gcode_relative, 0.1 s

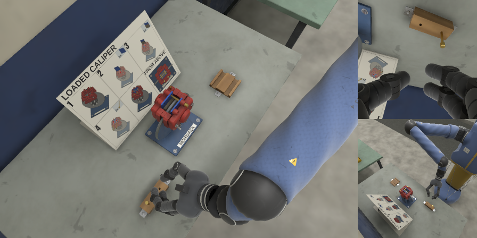R 742 11 200, 61 24 -76, -42 91 -4, 20, tips 0 -22 176, 15 20 178, -15 20 178. Base. Camera 636 44 926, 27 -27 -92, -73 -68 -1

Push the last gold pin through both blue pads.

G91 G1 X0.5 Y9.4 Z-6.9 A4.3 B2.6 C-4.5 S20.3
